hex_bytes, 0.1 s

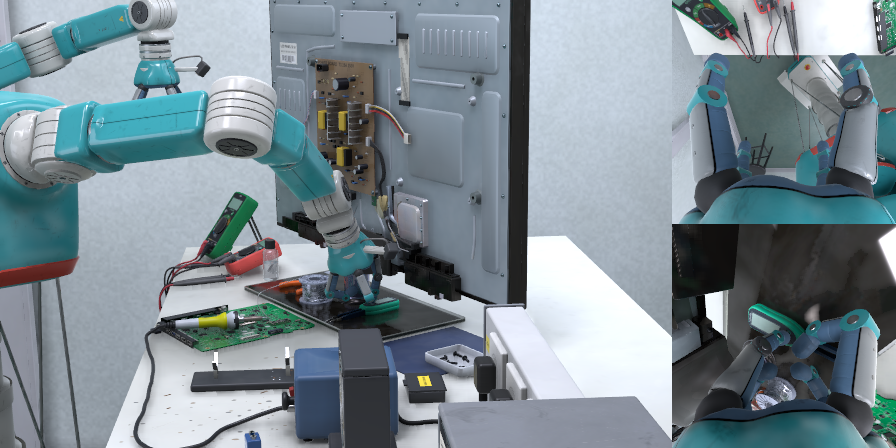R 44 532 1827, 33 89 31, -93 36 -8, 6, tips 0 0 123, 19 0 91, 0 19 91, -19 0 91. L -340 269 2111, 0 100 0, 73 0 -68, 126, tips 0 73 123, 73 0 123, 0 -73 123, -73 0 123. Camera 573, -1 22 98, 100 2 0

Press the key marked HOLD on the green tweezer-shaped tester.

800800800800800800F4380080D7FF800800800800800800800800800800800800800800800000800800800800800800800800800800800800
